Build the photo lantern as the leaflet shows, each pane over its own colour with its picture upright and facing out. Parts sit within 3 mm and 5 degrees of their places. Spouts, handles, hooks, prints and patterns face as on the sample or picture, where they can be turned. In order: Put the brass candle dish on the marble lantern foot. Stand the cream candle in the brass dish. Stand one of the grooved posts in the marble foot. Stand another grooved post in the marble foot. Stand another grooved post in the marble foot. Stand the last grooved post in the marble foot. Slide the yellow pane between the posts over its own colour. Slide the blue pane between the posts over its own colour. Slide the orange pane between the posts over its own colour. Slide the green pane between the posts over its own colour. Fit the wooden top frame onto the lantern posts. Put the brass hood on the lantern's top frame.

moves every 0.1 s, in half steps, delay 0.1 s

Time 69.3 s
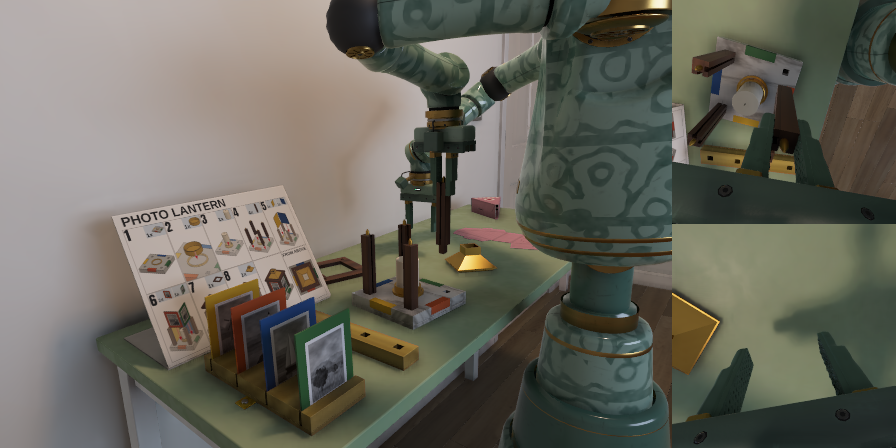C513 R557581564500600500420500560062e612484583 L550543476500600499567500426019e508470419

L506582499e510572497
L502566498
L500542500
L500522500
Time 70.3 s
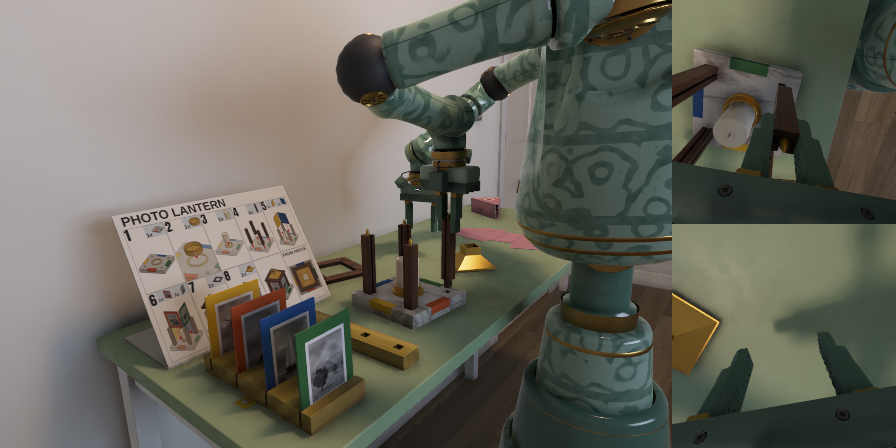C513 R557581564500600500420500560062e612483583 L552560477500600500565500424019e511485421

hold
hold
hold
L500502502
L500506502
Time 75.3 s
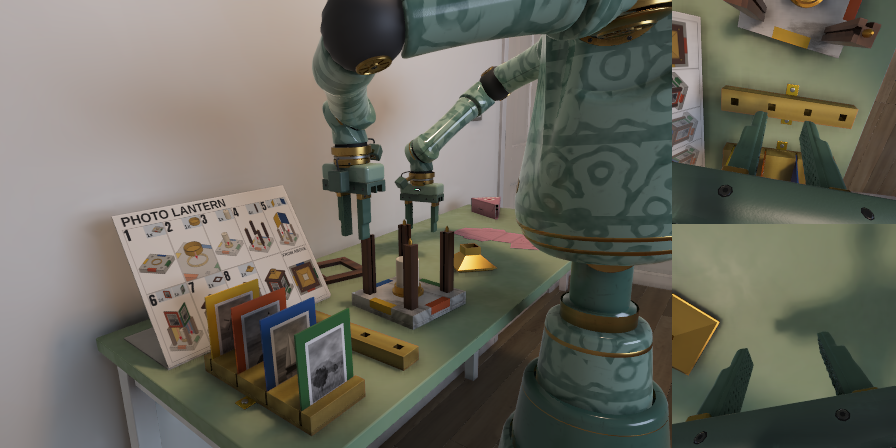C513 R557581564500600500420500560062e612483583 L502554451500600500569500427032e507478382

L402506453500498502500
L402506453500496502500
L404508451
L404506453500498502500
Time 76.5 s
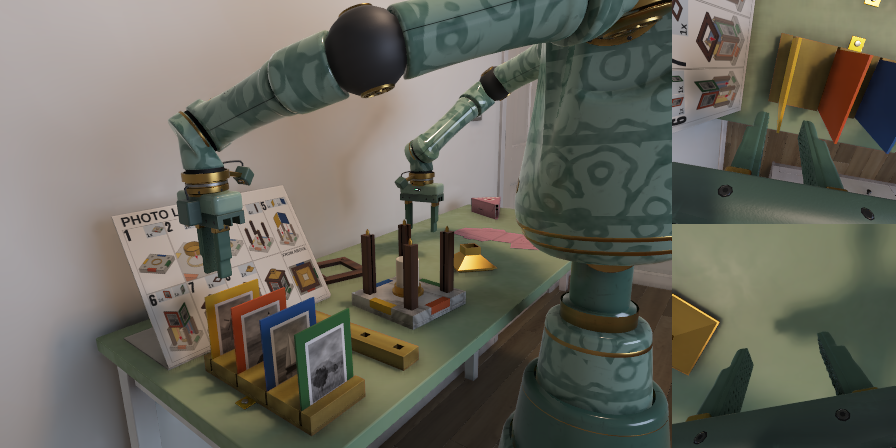C513 R557581564500600500420500560062e612483583 L449558423501600500573500431029e508484386

hold
hold
L500524502
L500548502500498500500
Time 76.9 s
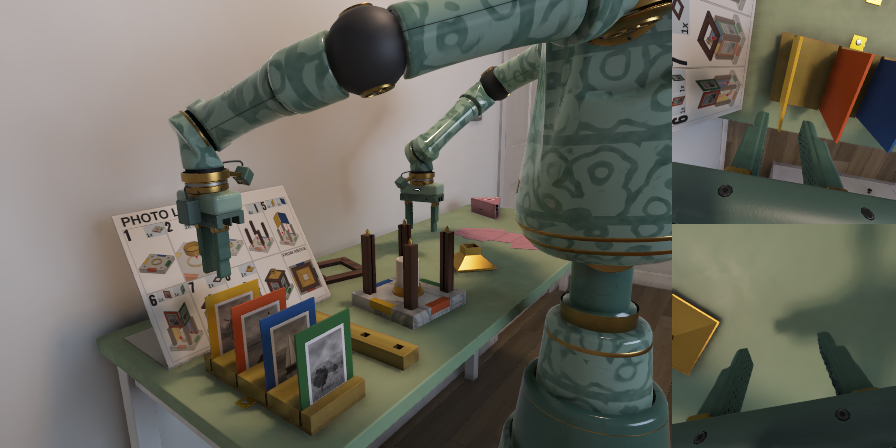C513 R557581564500600500420500560062e612483583 L448558423500600500573500431029e508484386

L502554502
L500544500
L500530498
L502518500
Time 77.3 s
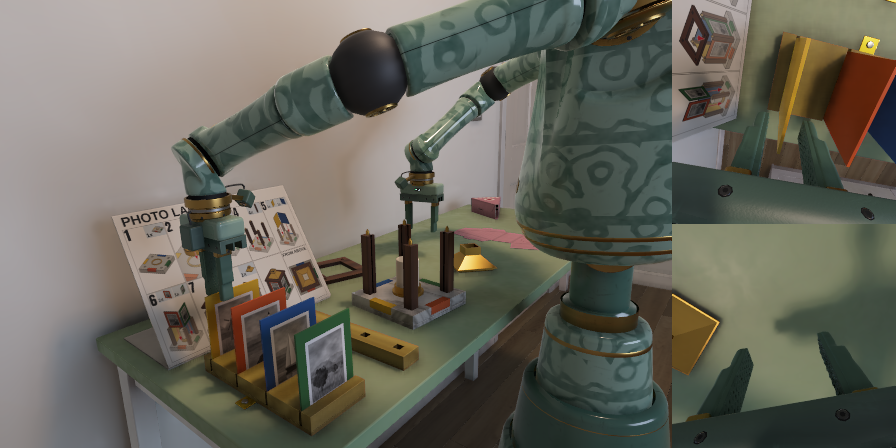C513 R557581564500600500420500560062e612483583 L448569423500600500573500432029e508490391

hold
hold
hold
L500500500500500500471
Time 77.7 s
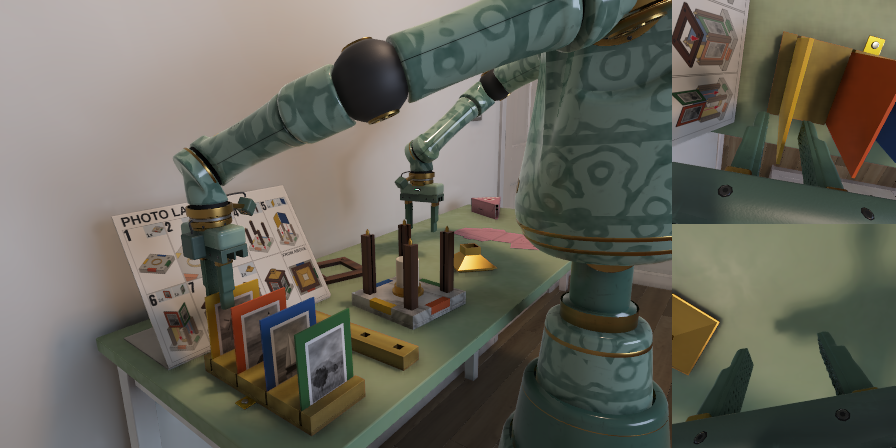C513 R557581564500600500420500560062e612483583 L448571423500600500573500432029e509491392

hold
hold
hold
hold
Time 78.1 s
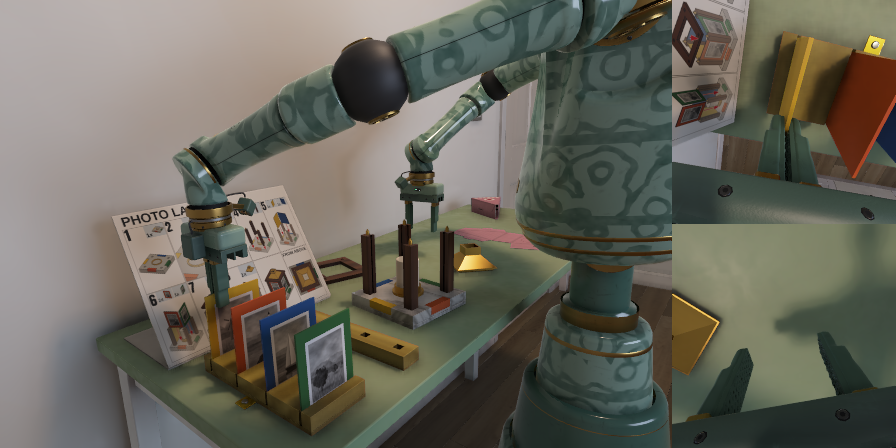C513 R557581564500600500420500560062e612483583 L448571423500600500573500432002e509491392

hold
L502476500500504500500
L504454502500510502500
L524446517500520502500e493462460
L548446535500532500500
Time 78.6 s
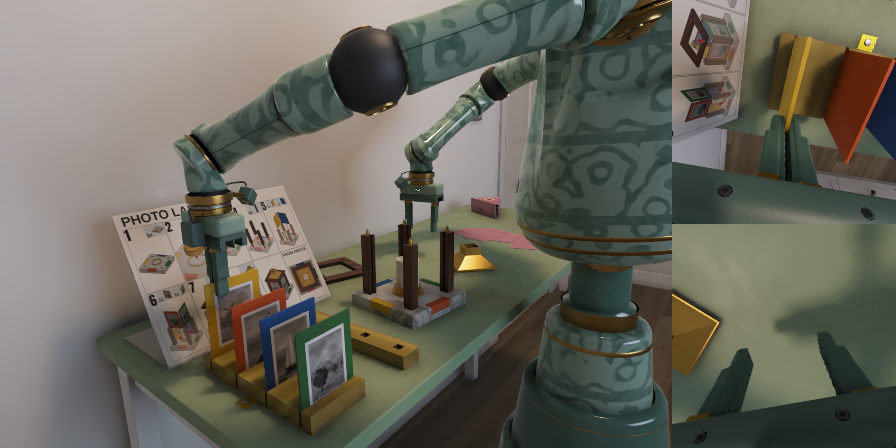C513 R557581564500600500420500560062e612483583 L449565424499600499570500429002e508489389

L561452541500544498500
L566456545500556498500
L568456549500558498500
L574454552502554498500
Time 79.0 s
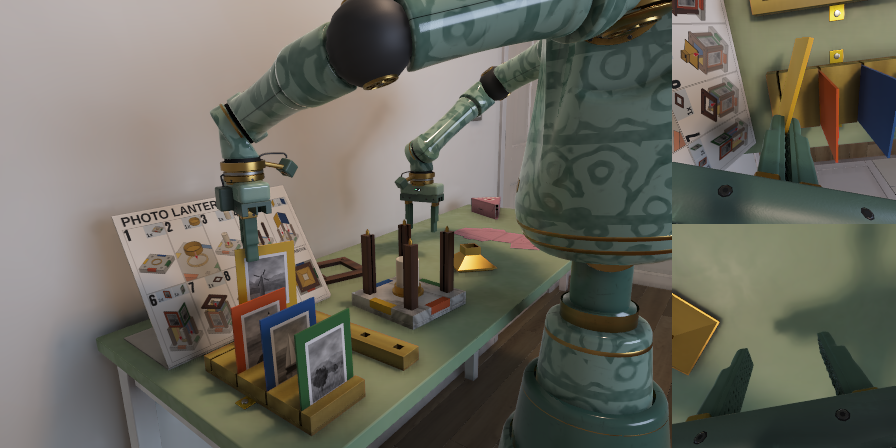C513 R557581564500600500420500560062e612483583 L462555434499600499541500409002e508482381

L577452556502552500500
L577452556500552500500
L577452556500552498500
L577452556500552498500e493474523
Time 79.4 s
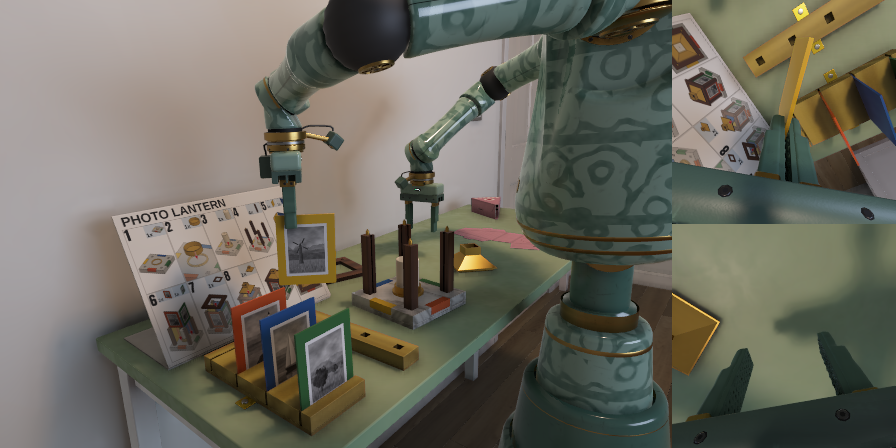C513 R557581564500600500420500560062e612483583 L478545446499600500502500400002e507478380

L579452555500552498500
L579454555500552498500
L577454556500550500500
L577452554500550500500
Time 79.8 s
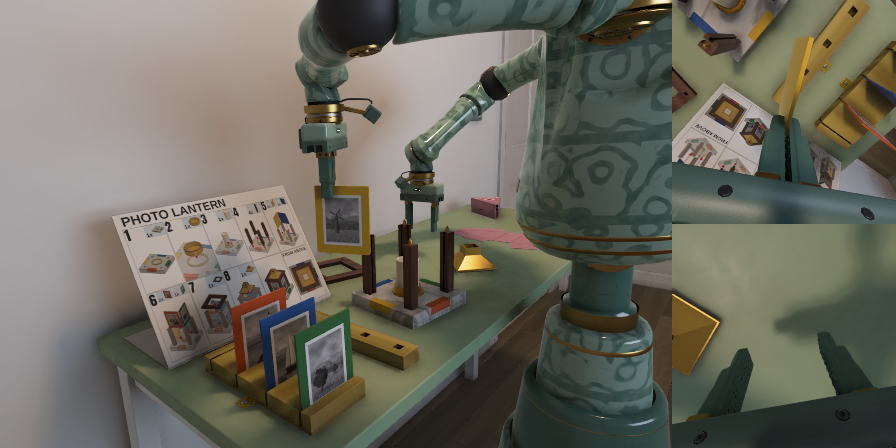C513 R557581564500600500420500560062e612483583 L495535459500600500463500407002e506473386

L577452554500550498500
L575456554500550498500
L564476547500542500500
L550498535500532500500
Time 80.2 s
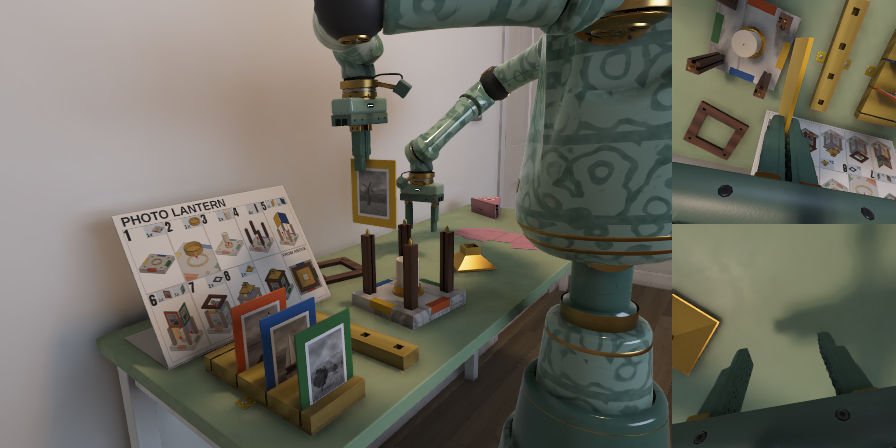C513 R557581564500600500420500560062e612483583 L511525471500600500431499427002e505468398

L528518519502518498500
L509528505502506500500
L500520498
L500508498500500500500
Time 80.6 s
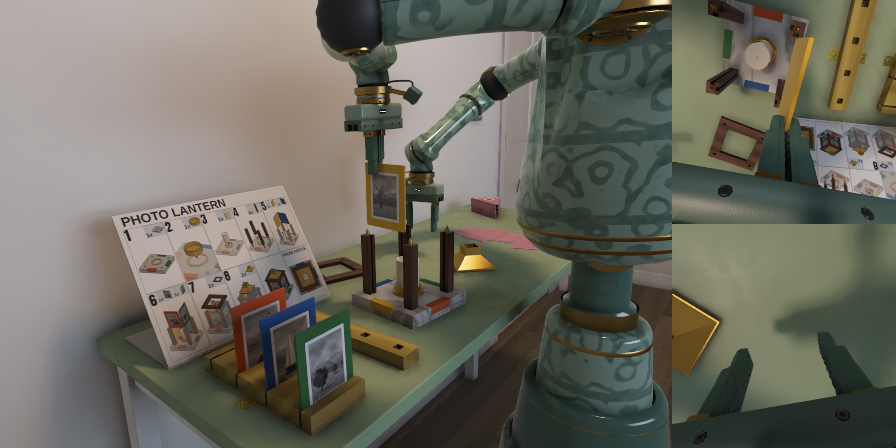C513 R557581564500600500420500560062e612483583 L516530475500600500423500436002e505471403

L500500500
hold
L502498498
L504500496
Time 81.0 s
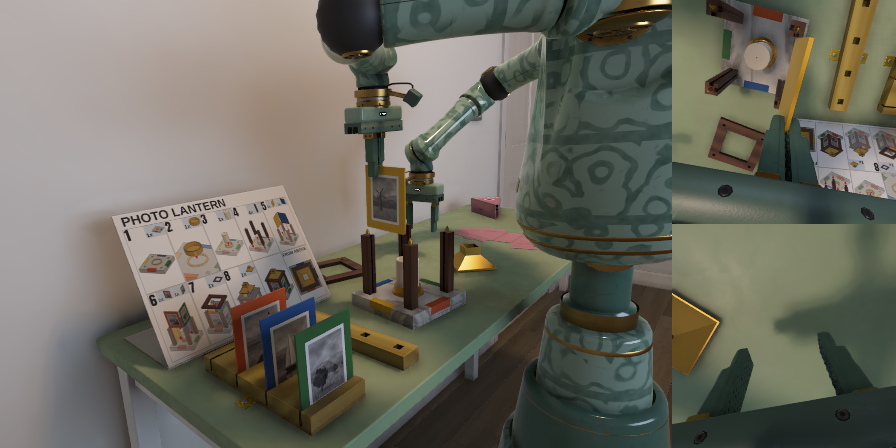C513 R557581564500600500420500560062e612483583 L516530475500600500423500436002e505472403

L505502493500498500500
L506506495
L504508496
L502508498
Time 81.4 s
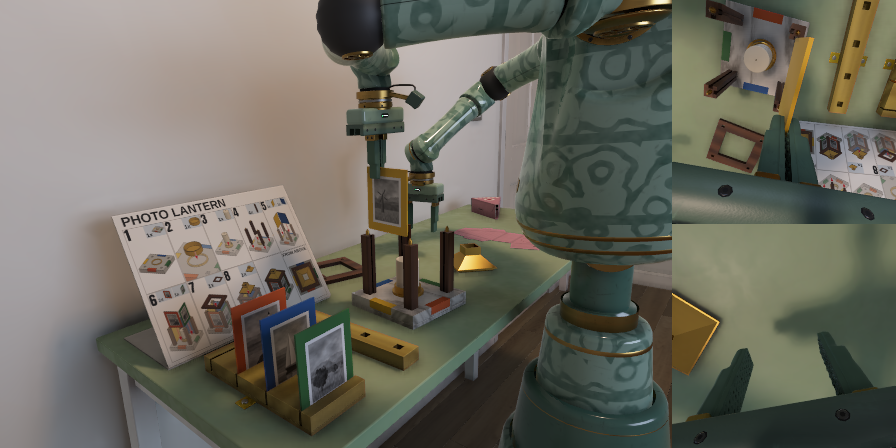C513 R557581564500600500420500560062e612483583 L517531474500600500424500435002e505472403

L502508500
L502508500
L500510500
L500510500
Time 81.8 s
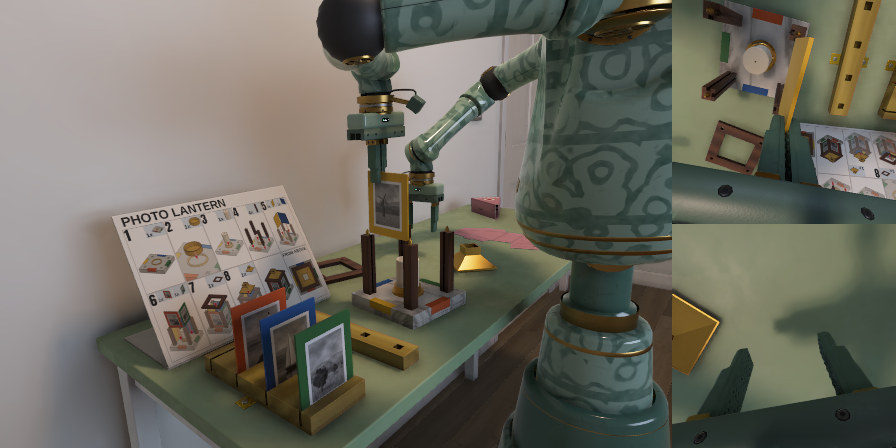C513 R557581564500600500420500560062e612483583 L517533474500600500424500435002e505473403

L502508500
L502508498
L500508498
L500504500
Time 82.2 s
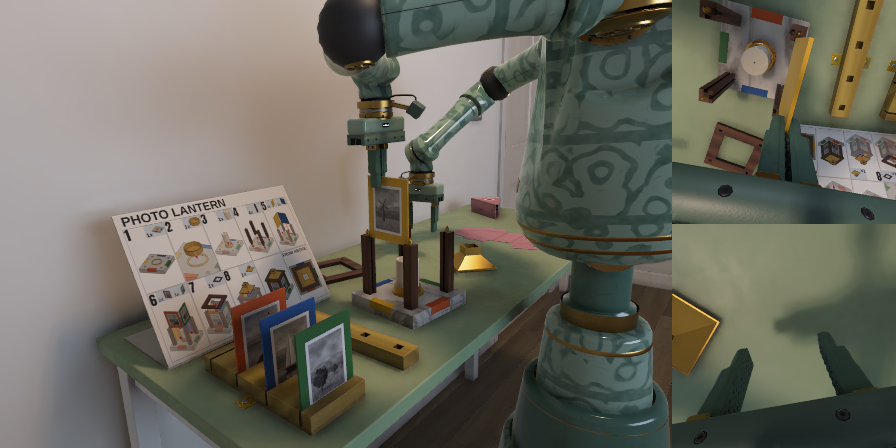C513 R557581564500600500420500560062e612483583 L517536474500600500424500435002e505475403

hold
L502500500
hold
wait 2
L500520500
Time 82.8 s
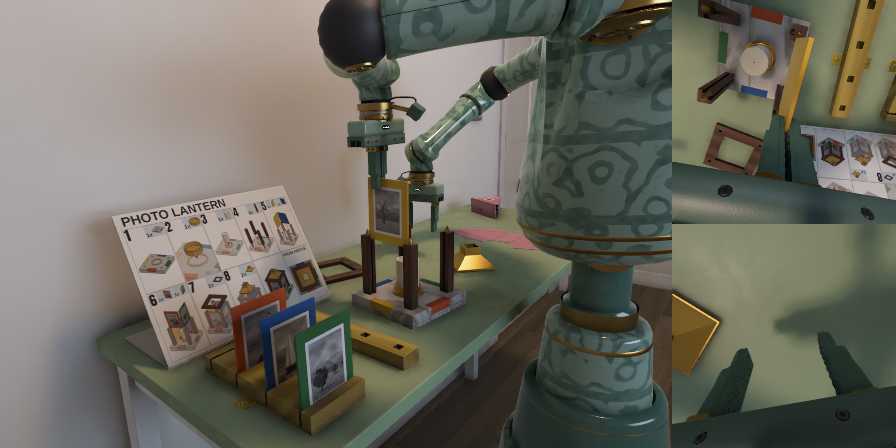C513 R557581564500600500420500560062e612483583 L517536474500600500424500435002e505476403

L500542500
L500552498
L502556498
L502558500
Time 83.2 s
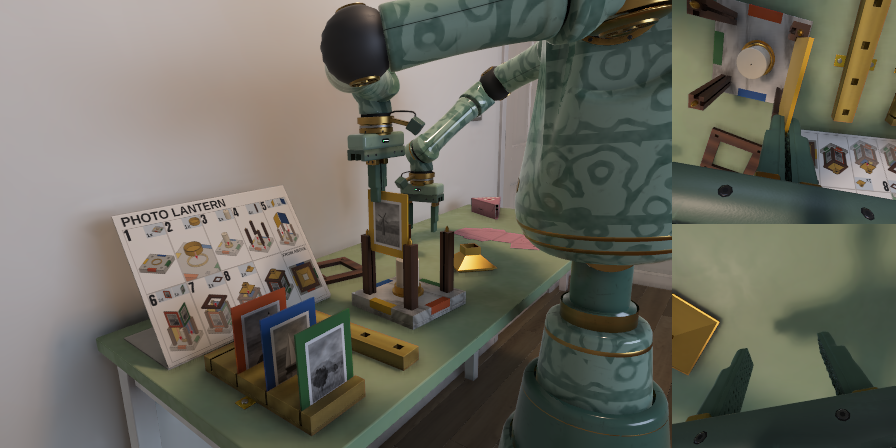C513 R557581564500600500420500560062e612483583 L517544474500600500424500435002e506481403

L502558500500498500500
L502558500
L502556500
L502546500
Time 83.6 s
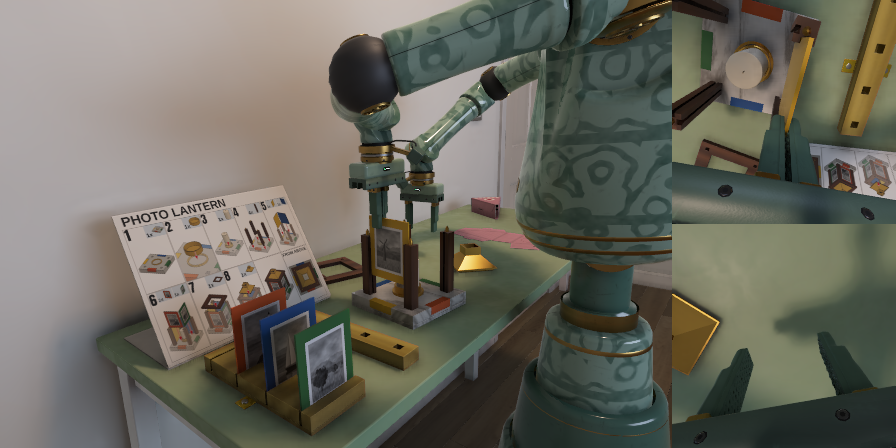C513 R557581564500600500420500560062e612483583 L517557474500600499424500435002e508490403

L500536498
L500524498
L502516500
hold
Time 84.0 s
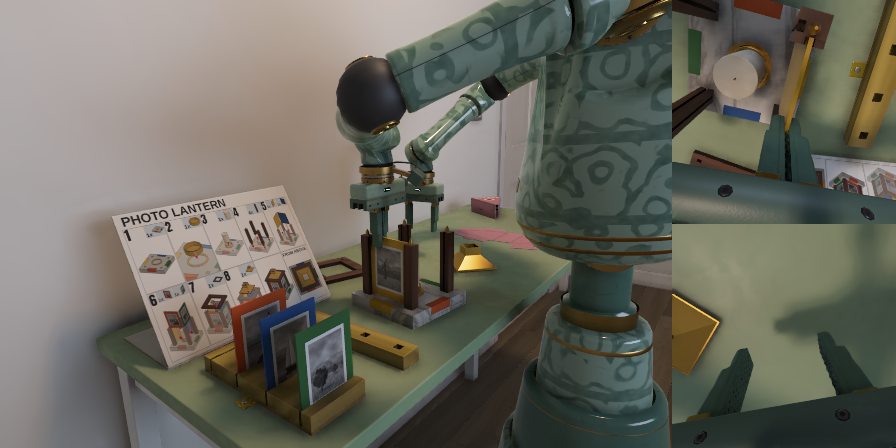C513 R557581564500600500420500560062e612483583 L517566473500600500424500435002e510495403

L502504498
hold
hold
L502500498
L502498498502500500520
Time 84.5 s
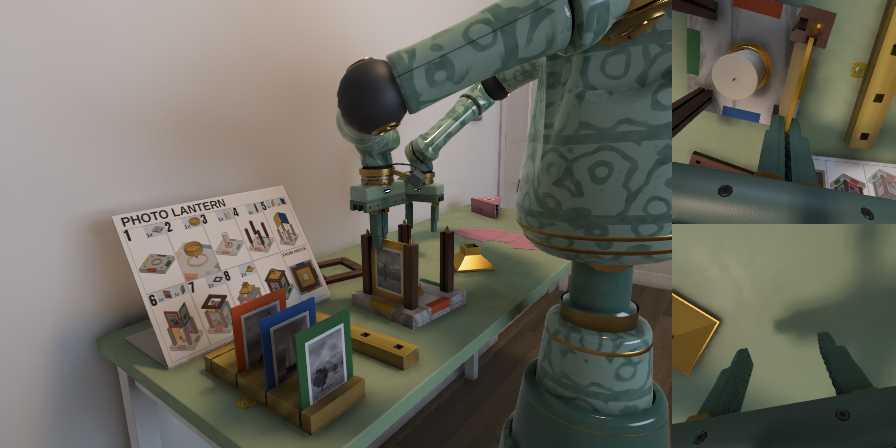C513 R557581564500600500420500560062e612483583 L517566474500600499424500435002e510495404

hold
L500498500500500500500
hold
L500496500
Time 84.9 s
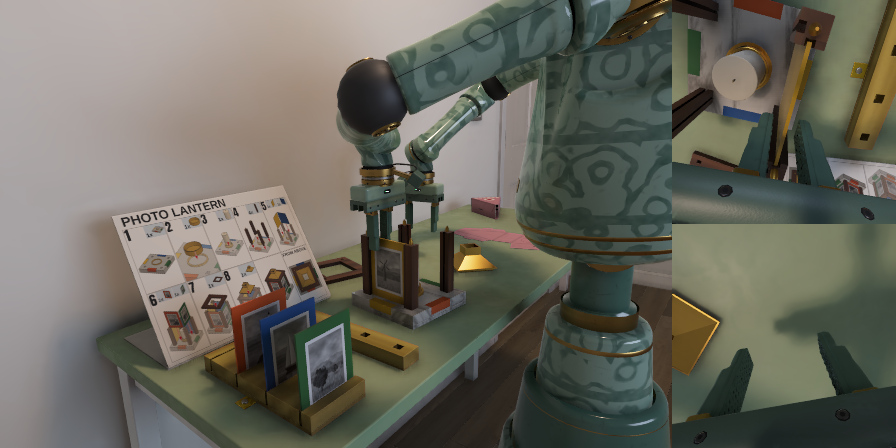C513 R557581564500600500420500560062e612483583 L517566473500600500424500435022e510495403

L502476498
L502456498500496500503
L500452500500476500500
L500460500500456500505
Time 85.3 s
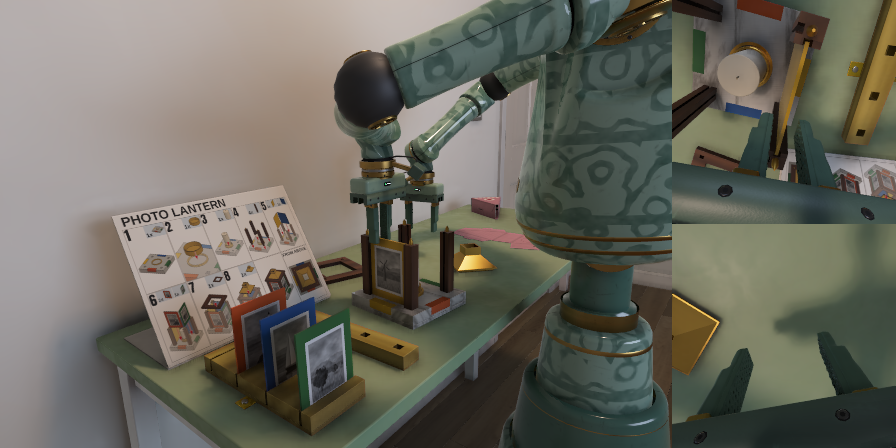C513 R557581564500600500420500560062e612483583 L517561473500600500425500434023e509492403

L497470492498442500500
L492478485498436498500
L485486472500434498500
L480494462500434500500
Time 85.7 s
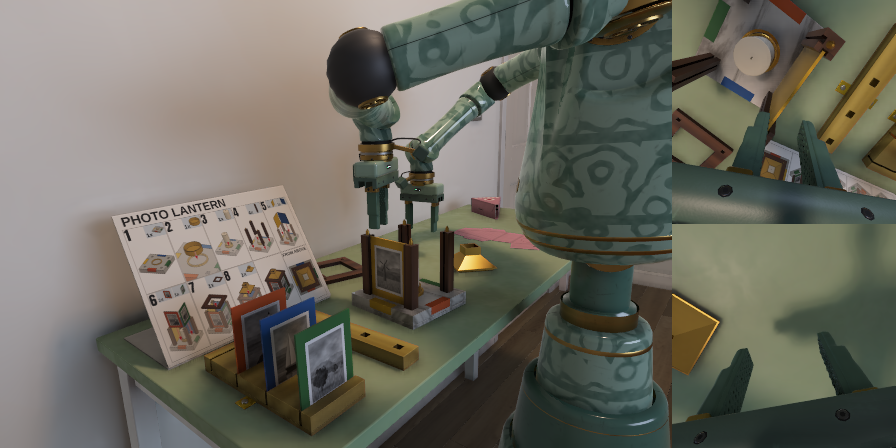C513 R557581564500600500420500560062e612483583 L516554472500600500458500409028e507486402

L482498466500436500500
L489500477500436500503
L490500481500434498500
L488500479498434498500
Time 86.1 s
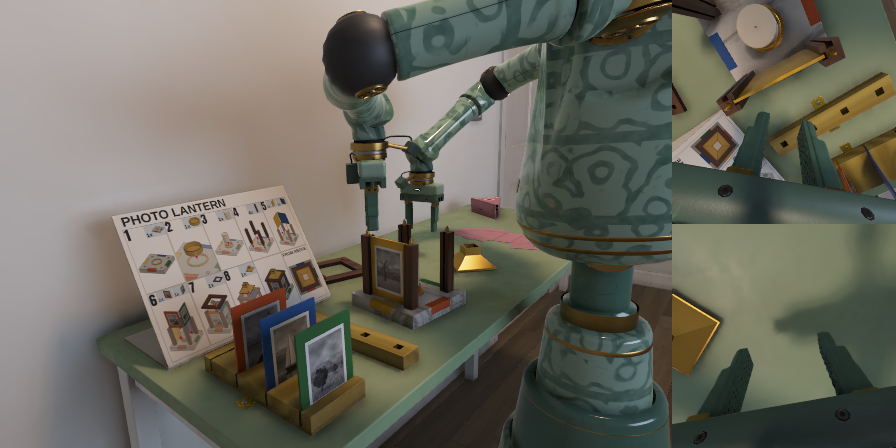C513 R557581564500600500420500560062e612483583 L513554465500600500507500400029e507483395

L487500477498436500500
L487500473500436500500
L487502471500434500500
L484502470500434500500
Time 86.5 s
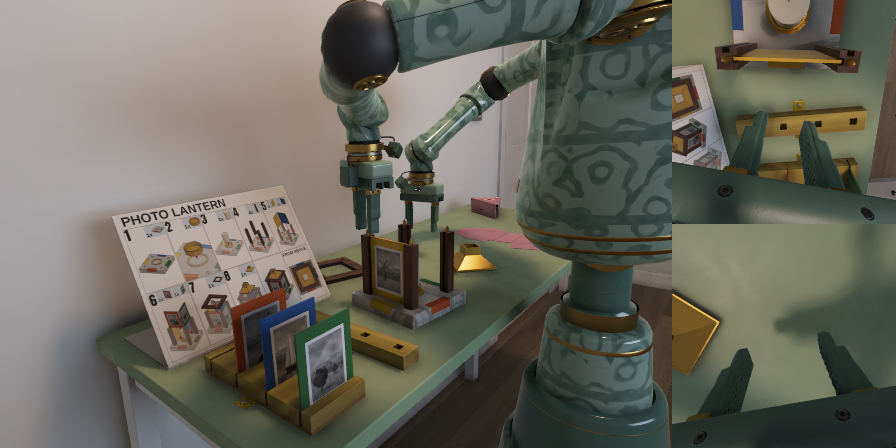C513 R557581564500600500420500560062e612483583 L510554460500600500554500416031e506481390

L482502468500436500500
L482502466500436498500
L482502466500434498500
L482502466498434500500
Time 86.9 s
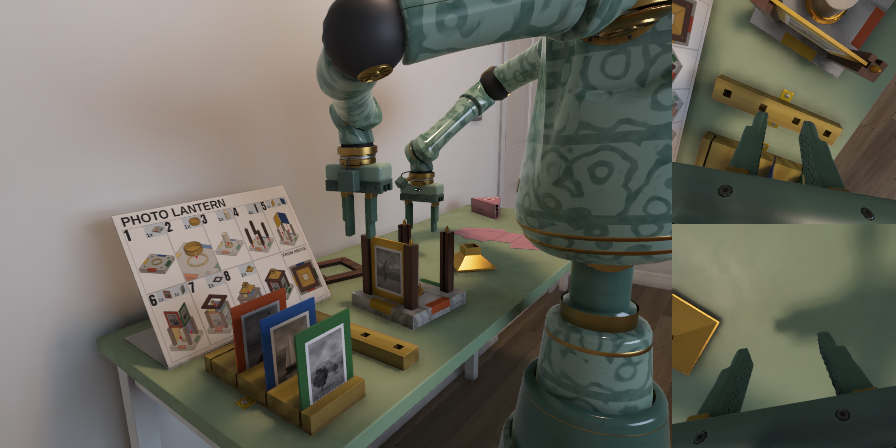C513 R557581564500600500420500560062e612483583 L506554453500600500588500453031e507480383

L482502466498436500500
L482502466500436500500
L480502466500436500500
L480502466500436500500
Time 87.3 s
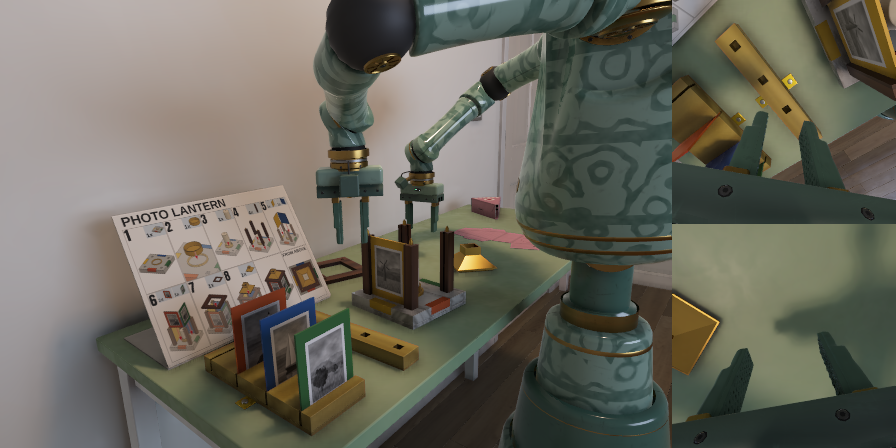C513 R557581564500600500420500560062e612483583 L502555445500600500600500501031e508478377

L482502466500434500500
L482504466500434500500
L482504466500436498500
L482502464500436498500
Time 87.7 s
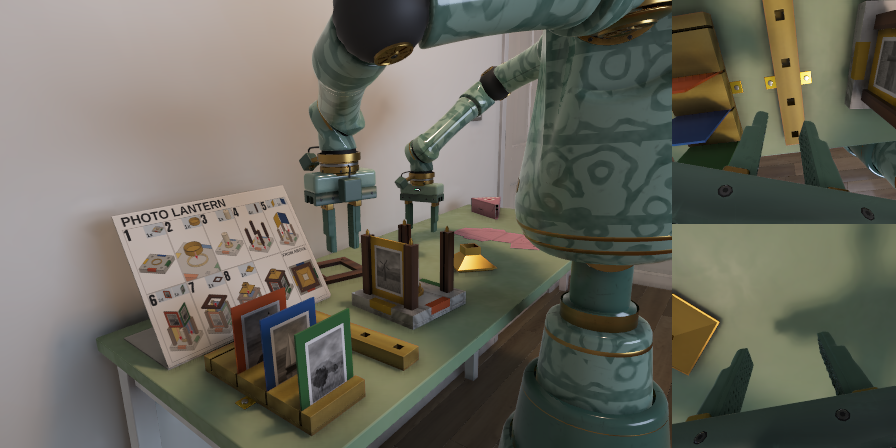C513 R557581564500600500420500560062e612483583 L498556437500600500587500550031e510477370

L482502466500434500500
L482502466500434500500e508490479
L480502466500436500500e508488479
L480502466500436500500
